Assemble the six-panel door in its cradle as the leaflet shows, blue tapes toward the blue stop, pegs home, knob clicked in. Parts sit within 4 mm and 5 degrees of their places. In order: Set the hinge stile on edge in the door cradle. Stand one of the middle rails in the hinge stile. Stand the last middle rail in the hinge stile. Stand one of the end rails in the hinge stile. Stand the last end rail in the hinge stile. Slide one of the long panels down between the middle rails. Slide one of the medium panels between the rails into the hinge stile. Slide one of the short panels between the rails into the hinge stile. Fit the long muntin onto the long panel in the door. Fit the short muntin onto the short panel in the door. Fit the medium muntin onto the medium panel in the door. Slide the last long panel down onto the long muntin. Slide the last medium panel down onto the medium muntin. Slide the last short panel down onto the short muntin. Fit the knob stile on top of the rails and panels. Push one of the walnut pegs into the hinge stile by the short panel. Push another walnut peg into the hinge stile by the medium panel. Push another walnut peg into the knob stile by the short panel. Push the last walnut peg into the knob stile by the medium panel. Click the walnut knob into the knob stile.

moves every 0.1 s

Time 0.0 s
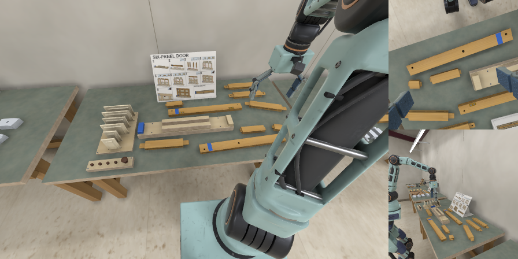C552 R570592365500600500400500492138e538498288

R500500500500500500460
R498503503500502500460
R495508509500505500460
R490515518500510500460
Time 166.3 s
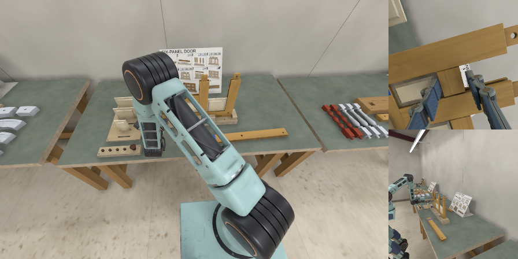C552 R450629399492500600500400500047e474544322

R501499492
R501499482
R501498473499500500500
R501496468498499499511
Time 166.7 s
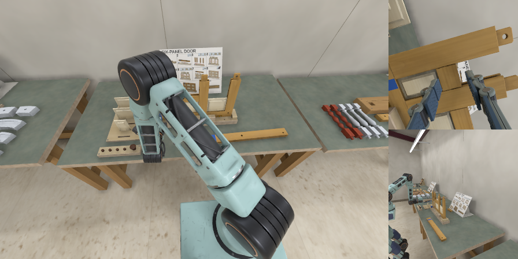C552 R451628390492501600500400501047e473542320

R499489462497498498500
R498482459497498497500
R501482458500500499500
R505486460503502502500
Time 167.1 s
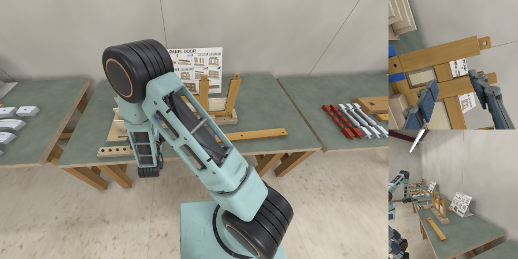C552 R451622372490503599498400503058e472534313

R506492471504503502500
R505496482503502502500
R503499492
hold
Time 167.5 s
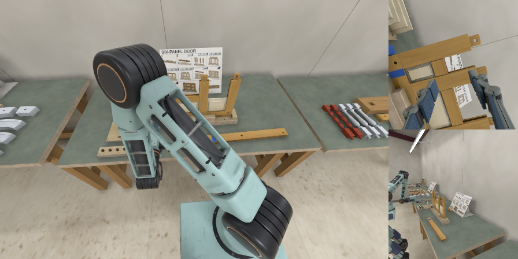C552 R453620365492500600501400500058e470534310

R500500500
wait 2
B501502500
B503505500
B506510500
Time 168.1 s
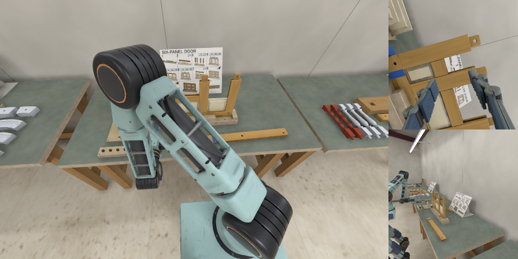C552 R453620365492500600501400500058e469535310

B508514500
B510518500
B511522500
B513525500
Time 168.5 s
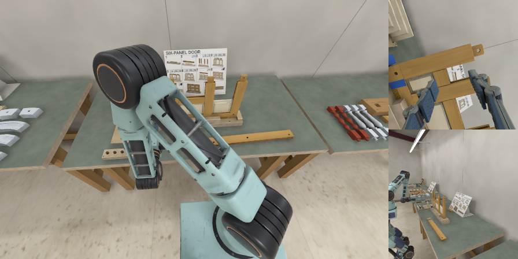C552 R453620365492500600501400500058e469535310

B515528500
B517531501
B518533501
B519535500
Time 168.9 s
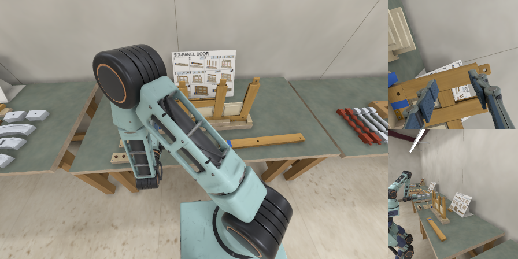C552 R453620365492500600501400500058e470534310

B520536500
B520538500
B520538500
B521538500
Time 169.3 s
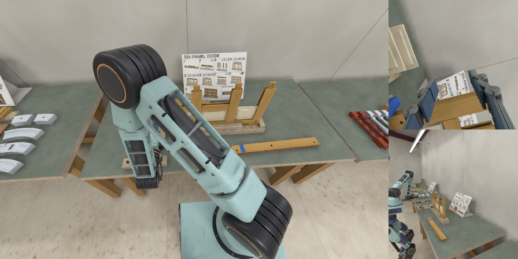C552 R453620365492500600501400500058e470534310

B520537501
B520537501
B519535500
B518533500
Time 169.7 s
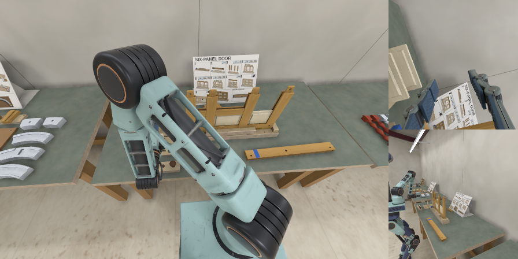C552 R453620365492500600501400500058e470534310

B517531500
B516529500
B514527500
B512523501
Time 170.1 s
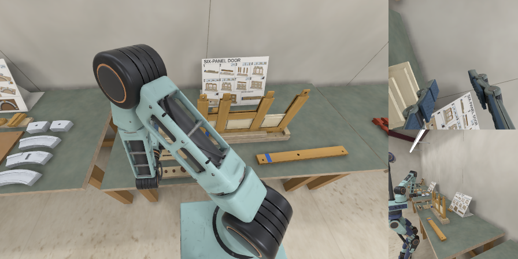C552 R453620365492500600501400500058e468534311

B510519501
B508515500
B506511500
B504507500
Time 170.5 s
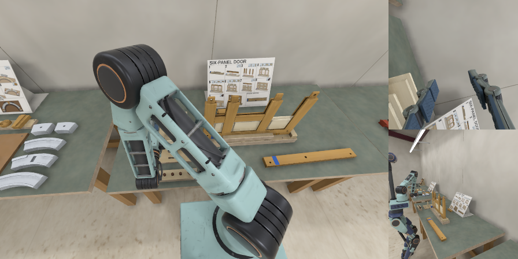C552 R453620365492500600501400500058e470534310

hold
hold
hold
hold
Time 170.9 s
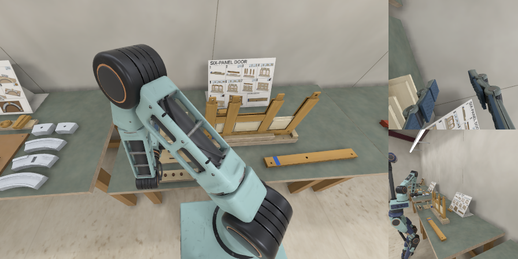C552 R453620365492500600501400500058e470535310

hold
R499496509498502500500
R498491519495504501500
R499487531490506503500
